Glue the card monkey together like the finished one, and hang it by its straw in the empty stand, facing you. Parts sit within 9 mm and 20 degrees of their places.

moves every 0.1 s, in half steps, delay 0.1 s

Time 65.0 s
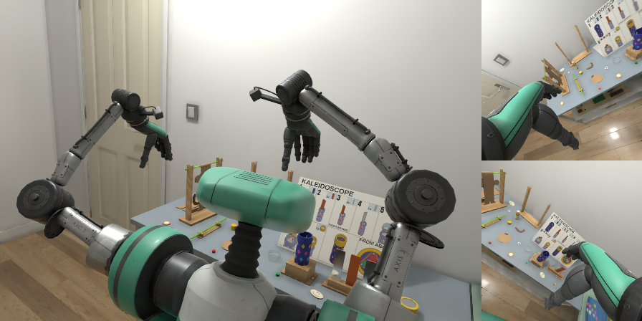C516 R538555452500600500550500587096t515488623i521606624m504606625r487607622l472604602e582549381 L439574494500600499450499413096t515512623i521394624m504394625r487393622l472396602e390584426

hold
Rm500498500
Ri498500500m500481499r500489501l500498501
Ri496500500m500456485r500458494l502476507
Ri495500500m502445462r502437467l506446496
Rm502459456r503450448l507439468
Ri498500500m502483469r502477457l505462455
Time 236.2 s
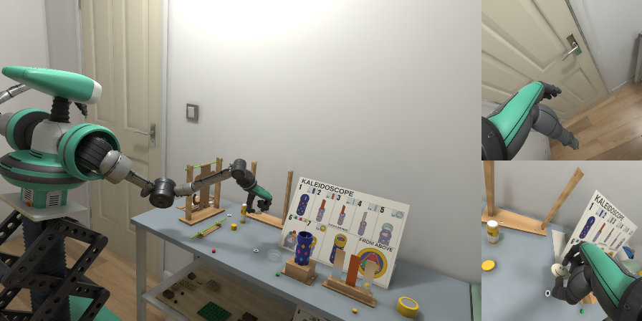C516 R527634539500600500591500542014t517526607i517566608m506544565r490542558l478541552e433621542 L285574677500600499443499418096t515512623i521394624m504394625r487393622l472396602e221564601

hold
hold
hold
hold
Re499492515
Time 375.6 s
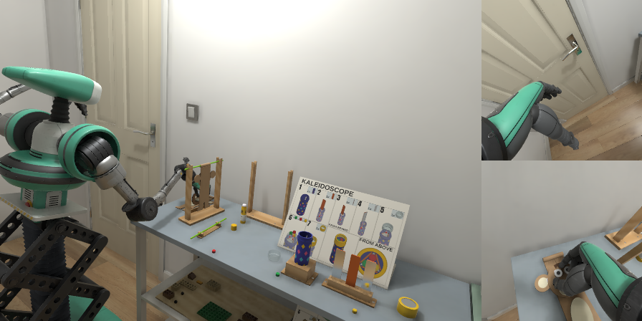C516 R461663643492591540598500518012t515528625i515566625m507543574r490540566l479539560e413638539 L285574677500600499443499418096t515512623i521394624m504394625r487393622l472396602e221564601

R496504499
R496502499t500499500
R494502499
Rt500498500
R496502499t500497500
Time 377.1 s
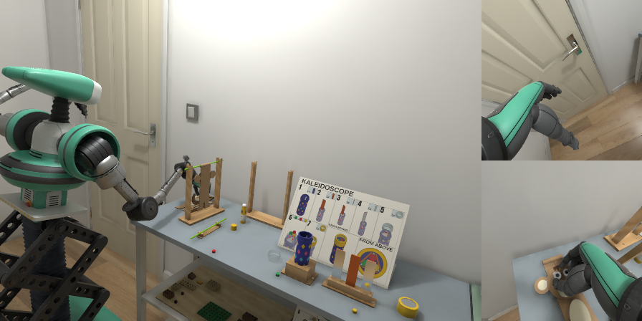C516 R460660642493591540598500518013t515526625i515567625m507543574r490540566l479539560e414638540 L285574677500600499443499418096t515512623i521394624m504394625r487393622l472396602e221564601

hold
Rt500501500
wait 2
R500484500
R500470500
R500462500
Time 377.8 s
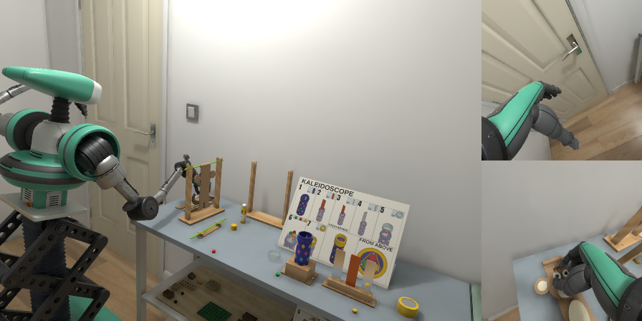C516 R461657643493591540598500518012t515527625i515567625m507543574r490540566l479539560e414638540 L285574677500600499443499418096t515512623i521394624m504394625r487393622l472396602e221564601

R498468498
R500478500
R500492500
hold
hold
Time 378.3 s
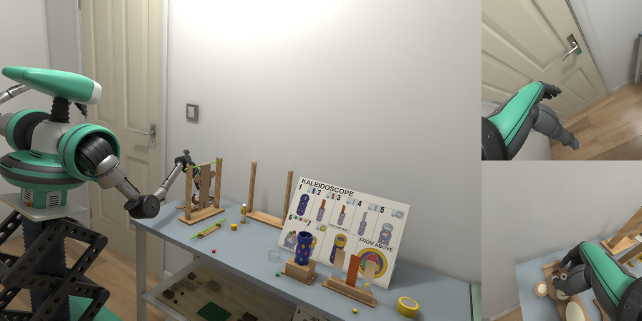C516 R461652643493591540598500518012t515527625i515567625m507543574r490540566l479539560e415637541 L285574677500600499443499418096t515512623i521394624m504394625r487393622l472396602e221564601

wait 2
Rt500496501i500506501m499500504
Rt499484502i500519502m499505523
Rt500471501i505530501m498528544
Rt500467498i506530498m497550544
Rt501476496i506520496m500551525
Ri505509497m503534506
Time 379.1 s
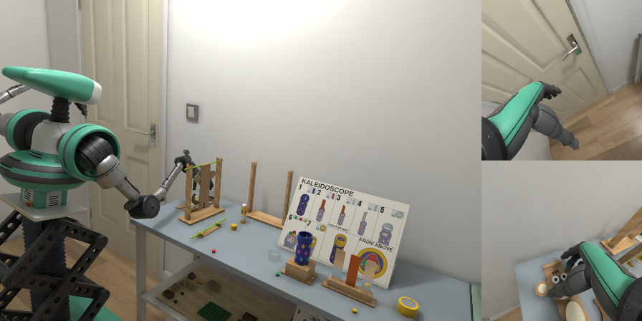C516 R461652643493591540598500518078t515496625i520600626m503579623r490540566l479539560e415637541 L285574677500600499443499418096t515512623i521394624m504394625r487393622l472396602e221564601

Ri503504499m503519500
hold
hold
Rm500501500
R500498500t500506502i500498501m500498500
